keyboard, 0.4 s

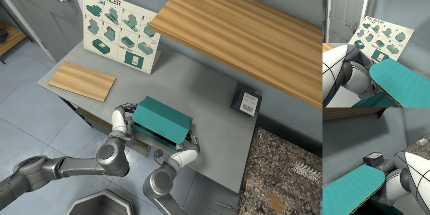R 176 616 152, 8 57 82, 98 -19 3, 9, tips 17 39 135, 26 67 138, 6 61 135, -11 57 131. L -30 616 254, 60 57 57, 57 19 -80, 2, tips 17 -40 134, 27 -62 137, 6 -55 134, -12 -50 130. Base. Camera 738, 11 91 40, 99 -12 0

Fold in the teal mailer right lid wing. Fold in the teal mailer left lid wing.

R> z23 thumb -3 -11 -1 index -1 13 -4 middle 0 14 0 ring 0 12 0 L> x2
